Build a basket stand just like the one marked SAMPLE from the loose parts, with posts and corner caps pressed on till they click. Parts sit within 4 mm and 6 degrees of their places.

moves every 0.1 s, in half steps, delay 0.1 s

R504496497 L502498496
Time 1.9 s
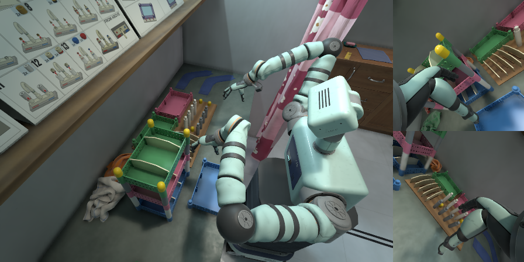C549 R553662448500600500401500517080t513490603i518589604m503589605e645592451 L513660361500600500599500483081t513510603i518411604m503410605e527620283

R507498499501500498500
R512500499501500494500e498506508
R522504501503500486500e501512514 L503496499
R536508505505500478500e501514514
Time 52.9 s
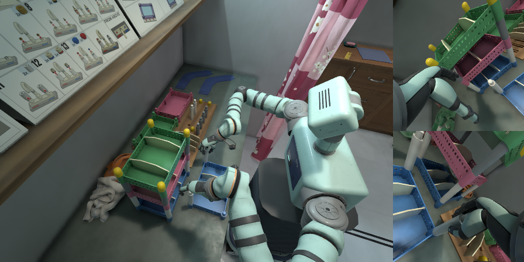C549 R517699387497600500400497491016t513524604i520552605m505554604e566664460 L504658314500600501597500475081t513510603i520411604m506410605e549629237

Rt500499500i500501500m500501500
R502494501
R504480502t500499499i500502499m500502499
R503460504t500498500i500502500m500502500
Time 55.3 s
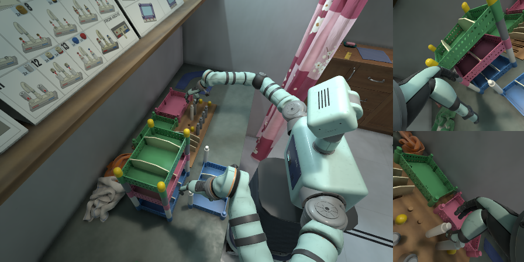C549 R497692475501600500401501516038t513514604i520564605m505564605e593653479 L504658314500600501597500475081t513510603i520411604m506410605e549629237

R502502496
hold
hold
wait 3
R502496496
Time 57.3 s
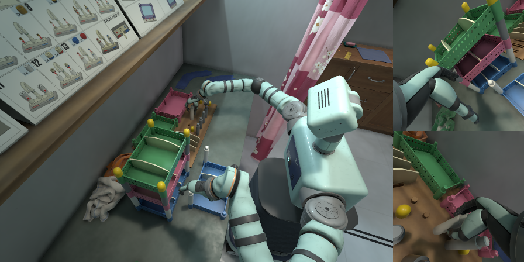C549 R497709475500600500401500517027t513519604i520559605m505559605e594661478 L504658314500600501597500475081t513510603i520411604m506410605e549629237

Rt499503500i500496500m500495500
Rt499503500i500496500m500496500
Rt500503500i500496500m500498500
Rt500499500i500495500m500501500
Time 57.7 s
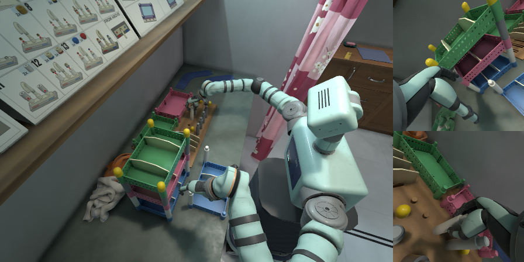C549 R497709475500600500401500517020t513522604i520555605m505554605e594661478 L504658314500600501597500475081t513510603i520411604m506410605e549629237

Rt500502500i500499500m500499500
Rt500507498i500498499m500496498
Rt501512497i499497498m500494498
Rt501509498i499497499m500496499
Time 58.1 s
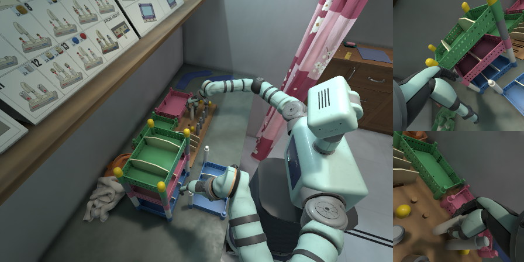C549 R497709475500600500401500517019t513522604i520553605m505554605e594661478 L504658314500600501597500475081t513510603i520411604m506410605e549629237

Rt501509498i499496499m500496499
R502494496
R501480498m500495498
R503464495
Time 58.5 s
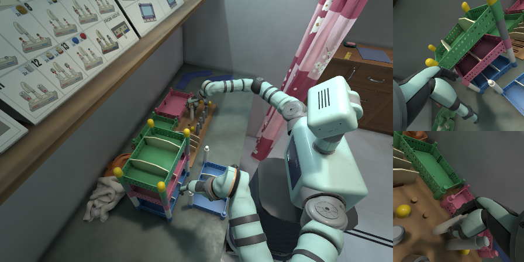C549 R497709475500600500401500517018t513523604i520553605m505554605e594661478 L504658314500600501597500475081t513510603i520411604m506410605e549629237

R501448473500498500500
R497438446500496500500
R494444422500494500500
R493458408500492500500t500510498i500495499m500494498
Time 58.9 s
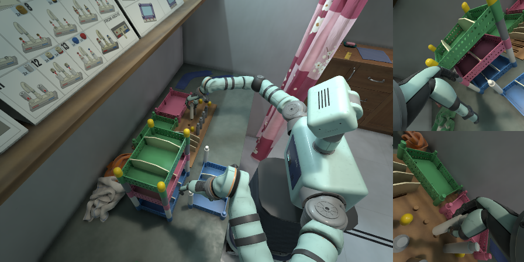C549 R496699469500600500401500515018t513523604i520553605m505554605e593657478 L504658314500600501597500475081t513510603i520411604m506410605e549629237

R492464400500490500500t500512497i499494498
R493464399498490499500
R495466400498492499500
R497468399500492500500
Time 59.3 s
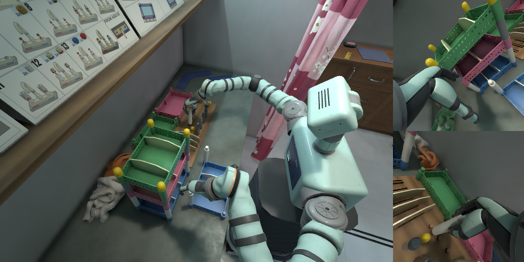C549 R494691448500600500400500509017t513523604i520553605m506553605e586655475 L504658314500600501597500475081t513510603i520411604m506410605e549629237

R505470398500490500500
R512474397500490500500
R518480399499490502500
R523484399497490501500
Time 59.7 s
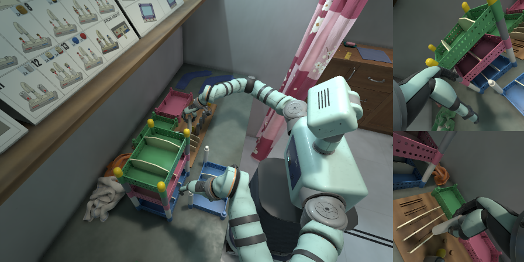C549 R495685425500600501400500502017t512523604i519553605m506553605e576654470 L504658314500600501597500475081t513510603i520411604m506410605e549629237

R531490401498490499500
R537494402500490500500
R540498404500490500500
R542500405498490499500
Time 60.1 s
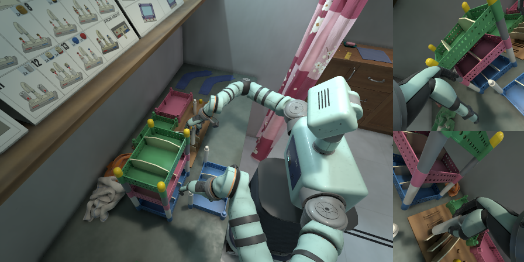C549 R501683403499600501400499495017t512523604i519553605m506553605e568653464 L504658314500600501597500475081t513510603i520411604m506410605e549629237

R542500405498490499500
R542498405500490500500
R543498403500490500500t502513496m499493497e456502442
R545500404498490499500e457502436
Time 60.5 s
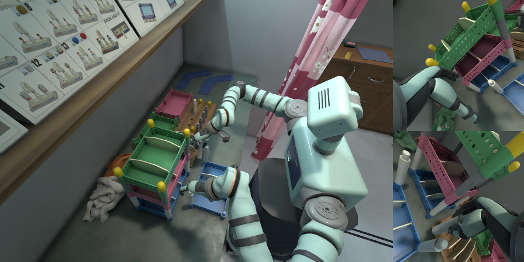C549 R510684382499600501401500487017t512523604i519553605m506553605e559652454 L504658314500600501597500475081t513510603i520411604m506410605e549629237

R544500405498490499500e459496433
R544500405500490500500e461494425
R542498405500490500500
R544498405498490499500
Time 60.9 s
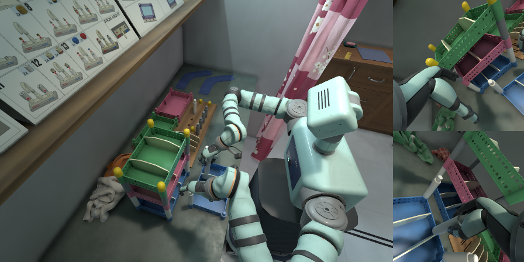C549 R519685360500600501402500480017t513524604i519553605m505553605e549651438 L504658314500600501597500475081t513510603i520411604m506410605e549629237

R544500405498490499500t500512497m500494498
R544500405500490500500
R543500407500490500500e486498411
R543500407498490499500e493504412
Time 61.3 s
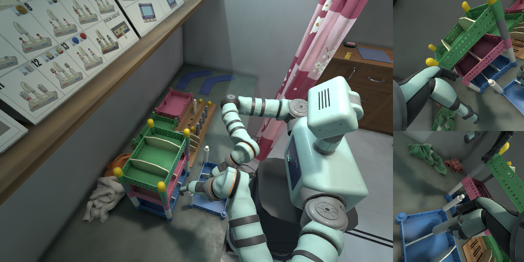C549 R528685338500600501404500473017t513523604i519553605m505553605e543647419 L504658314500600501597500475081t513510603i520411604m506410605e549629237

R539504414497490501500e499506418
R534510428499492502500e503512431
R522518459e505520462
R508524489e502524492
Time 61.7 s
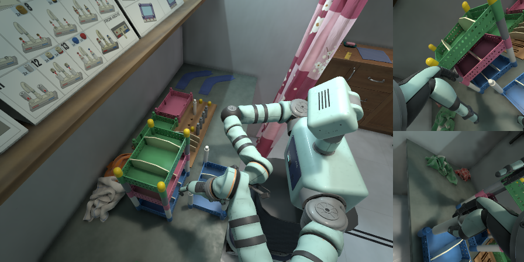C549 R536687319500600501406501466017t513523604i519553605m505553605e543648400 L504658314500600501597500475081t513510603i520411604m506410605e549629237

R504518502
R503510504
hold
R502498501
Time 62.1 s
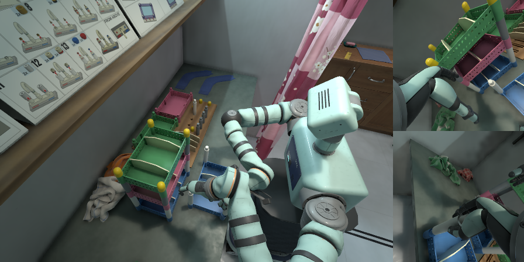C549 R537692317500600501406500466017t513523604i519553605m505553605e543651398 L504658314500600501597500475081t513510603i520411604m506410605e549629237

hold
hold
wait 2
R503496504
R502496505
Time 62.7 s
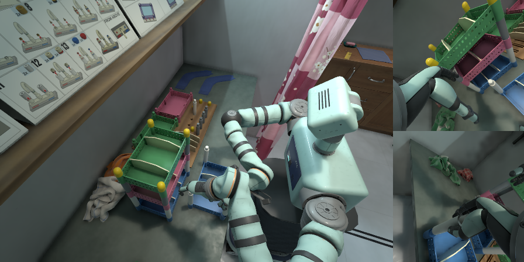C549 R537692317500600501406500466017t513523604i519553605m505553605e543651398 L504658314500600501597500475081t513510603i520411604m506410605e549629237

hold
hold
hold
R504508502t499513496i500494498m500493497
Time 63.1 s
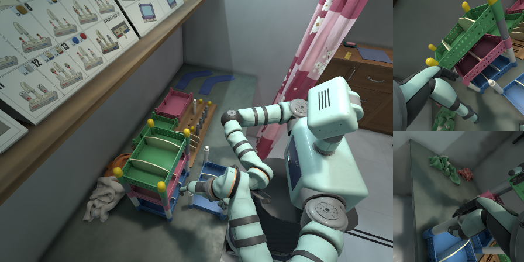C549 R537692318500600501406500466017t513523604i519553605m505553605e543651399 L504658314500600501597500475081t513510603i520411604m506410605e549629237

R505518503501498503500
R504522502
R504524502
R502522501
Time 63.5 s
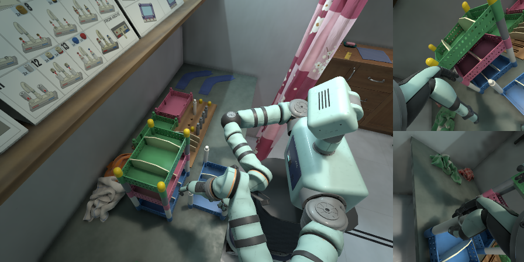C549 R537696318499600501406499465017t512523604i520553605m505553605e543654399 L504658314500600501597500475081t513510603i520411604m506410605e549629237

R502520501
R503510504
R503506504
Rt502513497
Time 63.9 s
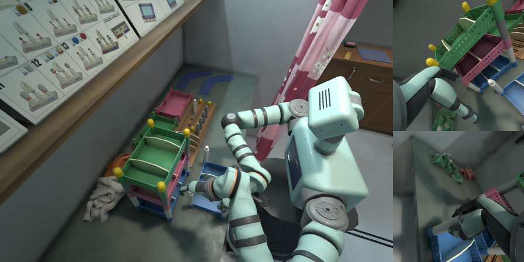C549 R537699318499600501406499465017t512524604i520553605m505554605e544656399 L505658314500600501597500475081t513510603i520411604m506410605e549629237

hold
Rt501510497i499496499m500495498
R503500504t500503500i500499500m500498500
R503496504t499500500i500501500m500501500
R501496503t500499500i500501500m500501500
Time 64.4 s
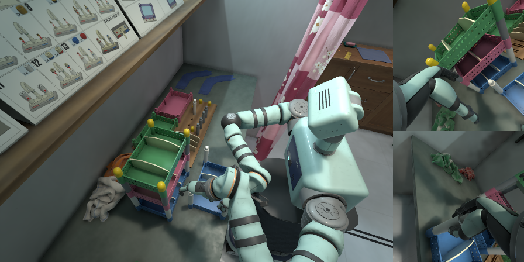C549 R537699318499600501406499465017t512523604i520553605m506554605e544656399 L504658314500600501597500475081t513510603i520411604m506410605e549629237

R502494501t500498500i500502500m500502500
R504480502t500498500i500503500m500502500
R503460504t500495500i500506500m500507500
R500432509t500493500i500508500m500508500
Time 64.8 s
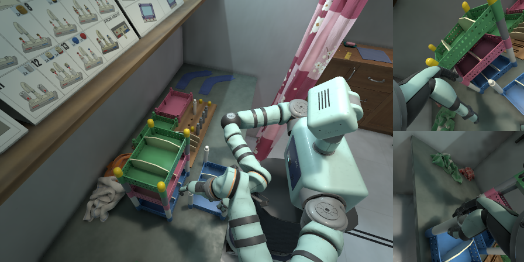C549 R537697318499600501406499465022t512521604i521555605m506556605e543655399 L504658314500600501597500475081t513510603i520411604m506410605e549629237

R499414520500502500500t501494500i500507500m500507500
R491440554501504498500e497466548
R481474590501506498500i499502500e499496586
R476492608500508500500e504510602
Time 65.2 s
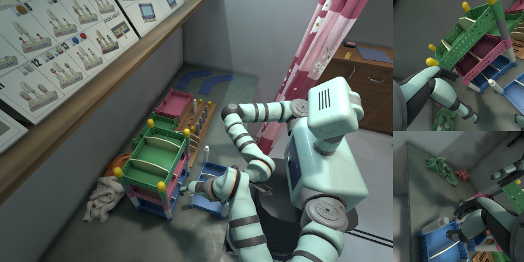C549 R536683324499600501406500466036t512515604i521563605m506564605e542645405 L504658313500600501597500475081t513510603i520411604m506410605e549629237

R475498609500508500500i500501500e512514604
R476500608501508498500e522516603
R477498606503508499500e529516602
R476500608502508501500
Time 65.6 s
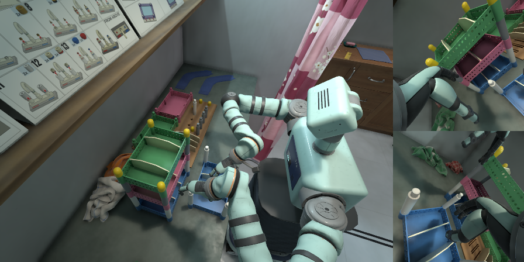C549 R530683347500600500404500472037t513514604i520564605m506564605e545647428 L504658314500600501597500475081t513510603i520411604m506410605e549629237

R476500608500508500500
R474500608501508498500
R472500607501508498500
R465500604502508501500e559520572
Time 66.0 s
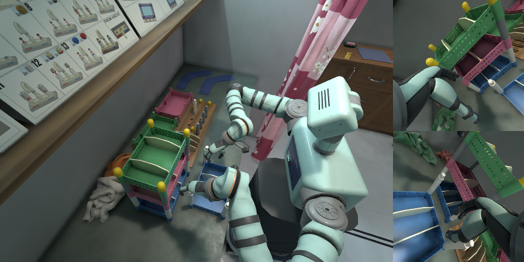C549 R524683371500600500403500477037t513514604i520564605m506564605e555651449 L504658314500600501597500475081t513510603i520411604m506410605e549629237

R460500601502508501500e556522560
R453502597500510500500
R445502593500510500500
R441502589502508501500
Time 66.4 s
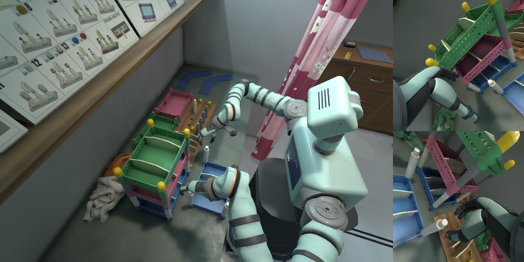C549 R515683393500600500401500483037t513514604i520564605m506564605e568654464 L504658314500600501597500475081t513510603i520411604m506410605e549629237

R436502586502508501500
R433502582500508500500
R431502581500508500500
R431504581501508503500
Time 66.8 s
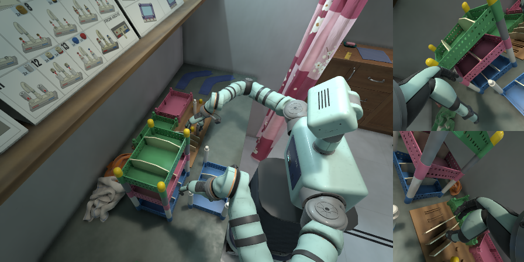C549 R500684412501600500401501489037t513514604i520564605m506564605e574656468 L504658314500600501597500475081t513510603i520411604m506410605e549629237

R431504581501508503500
R431502579501508503500
R432502577502508501500
R434504576502508501500
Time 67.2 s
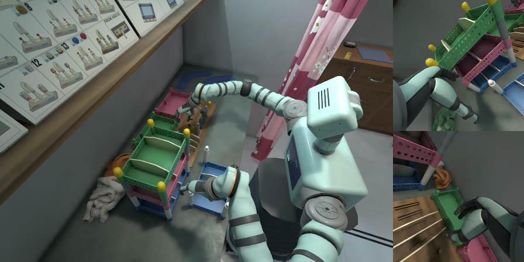C549 R484686431501600500400501495038t513514604i520564605m506564605e572657466 L504658314500600501597500475081t513510603i520411604m506410605e549629237

R442506566501506503500
R465516540501504503500
R485522515
R497518501
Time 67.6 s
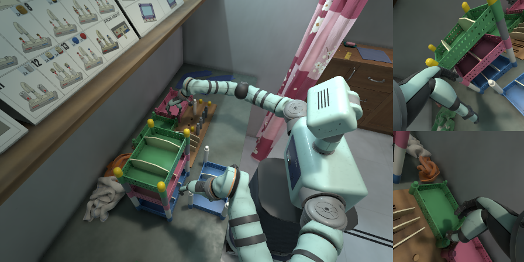C549 R472689445501600500400501499038t513514604i520564605m506564605e566658461 L504658314500600501597500475081t513510603i520411604m506410605e549629237

R502510496
hold
hold
hold
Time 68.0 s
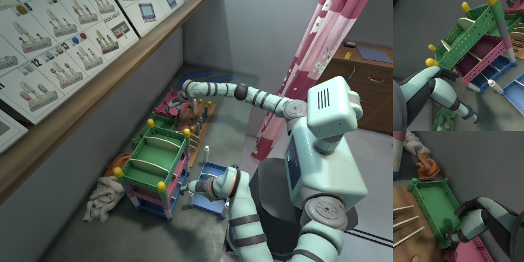C549 R471692446500600500400500499038t513514604i520564605m506564605e566660461 L504658314500600501597500475081t513510603i520411604m506410605e549629237

hold
hold
R504496497
hold
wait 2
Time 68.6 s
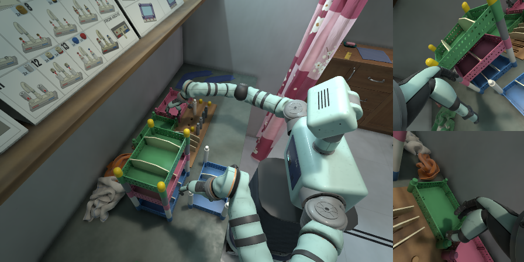C549 R472692445500600500400500499038t513514604i520564605m506564605e566660461 L504658314500600501597500475081t513510603i520411604m506410605e549629237

B498496497
B494485489
B489471478
B484460470
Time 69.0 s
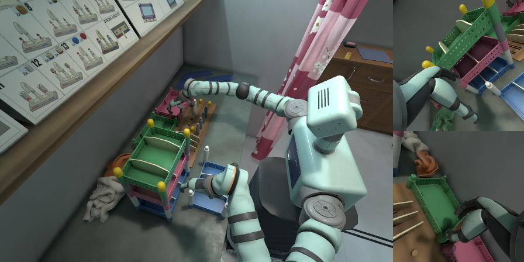C549 R476691451501600501400501502038t513514604i520564605m506564605e570660464 L505659319501600502596500473081t513510603i520411604m506410605e549629241

B481456467
R506498506 L507494508497500501500 B483459470
B487468476
B493483487
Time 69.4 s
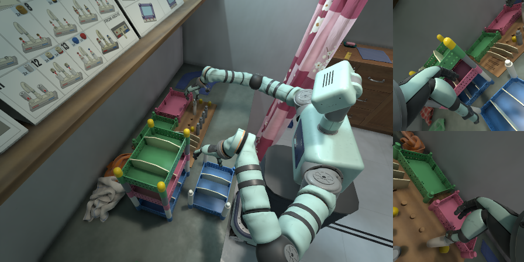C549 R499692485500600499401500511038t513514604i520564605m506564605e592660486 L516657351500600499593500464081t513510603i520411604m506410605e550628265

hold
hold
hold
hold
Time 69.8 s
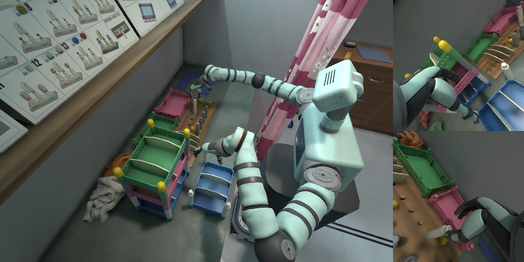C549 R500692486501600501401501512038t513514604i520564605m506564605e596660490 L515659351501600500593500462081t513510603i520411604m506410605e551629271

hold
hold
hold
hold
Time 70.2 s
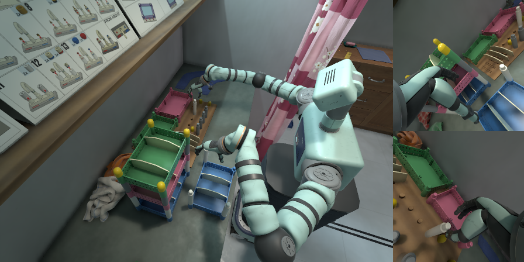C549 R501692488500600500401500513038t513514604i520564605m506564605e597660490 L517658353500600500593500462081t513510603i520411604m506410605e550629271

R499488497500502500500
R503480499500506500500
R504488502500510500500
R504500502499514502500
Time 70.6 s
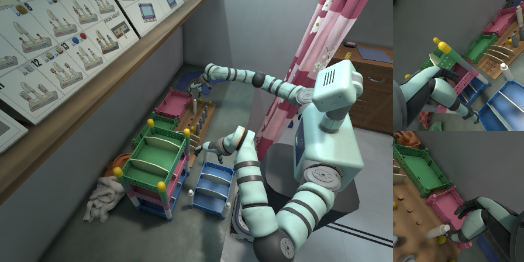C549 R501690487501600500401501516038t513514604i520564605m506564605e597659490 L516658353500600500593500462081t513510603i520411604m506410605e550629271

R502510501
R501514498
R501512498
R503506499
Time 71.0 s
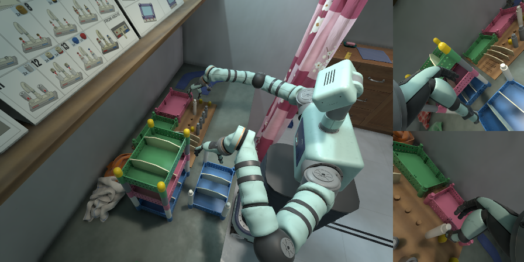C549 R501693487500600500402500521038t513514604i520564605m506564605e597660490 L516658353500600500593500462081t513510603i520411604m506410605e550629271

hold
hold
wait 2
R503498499
hold
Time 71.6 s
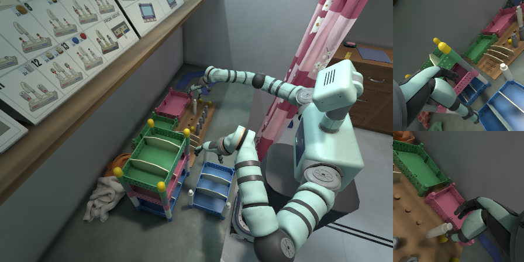C549 R501694488500600500402500521038t513514604i520564605m506564605e597660490 L516658353500600500593500462081t513510603i520411604m506410605e550629271

R504496502
hold
hold
hold
R503512499502502501500
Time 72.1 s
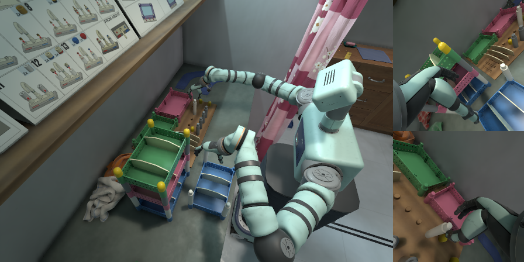C549 R501694488500600500402500521038t513514604i520564605m506564605e597660490 L516658353500600500593500462081t513510603i520411604m506410605e550629271

R503530499
R503548499
R504560502t500503500i500498500m500498500
R503550499t500505500i500496500m500495500
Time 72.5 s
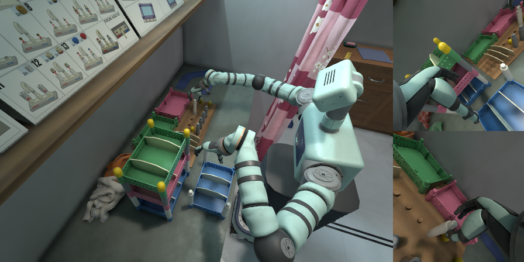C549 R501700488500600501402500521038t513514604i520564605m506564605e598664490 L516658353500600500593500462081t513510603i520411604m506410605e550629271

R503534499
R503514499t500504500i500496500m500496500
Rt500504500i500496500m500496500
Ri500496500m500496500
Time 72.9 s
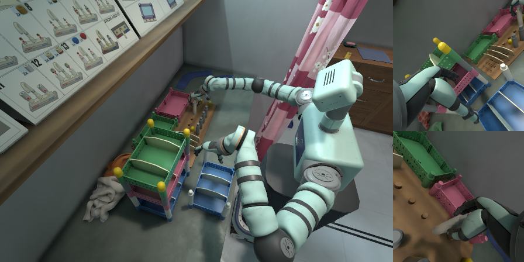C549 R501709488500600501402500521029t513518604i520561605m506559605e598668489 L516658353500600500593500462081t513510603i520411604m506410605e550629271

R503496499t500504500i500496500m500496500
Rt500504500i500496500m500496500
Rt500504500i500496500m500496500
R503494499t500499500i500496500m500501500
